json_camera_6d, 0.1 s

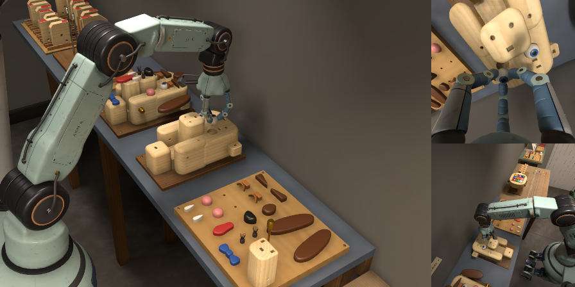R -8 -83 1483, -2 81 59, 46 -52 72, 21, tips 0 -18 146, 16 10 146, -17 9 146. Base. Camera 957, 2 -80 -59
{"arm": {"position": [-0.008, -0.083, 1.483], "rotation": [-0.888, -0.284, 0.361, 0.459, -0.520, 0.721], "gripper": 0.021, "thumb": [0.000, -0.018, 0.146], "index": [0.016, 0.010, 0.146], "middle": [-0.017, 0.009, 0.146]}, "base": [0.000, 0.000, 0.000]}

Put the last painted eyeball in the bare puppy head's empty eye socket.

{"arm": {"position": [-0.008, -0.082, 1.483], "rotation": [-0.889, -0.284, 0.360, 0.458, -0.522, 0.719], "gripper": 0.006, "thumb": [0.000, -0.008, 0.142], "index": [0.004, 0.004, 0.140], "middle": [-0.004, 0.001, 0.139]}, "base": [0.000, 0.000, 0.000]}
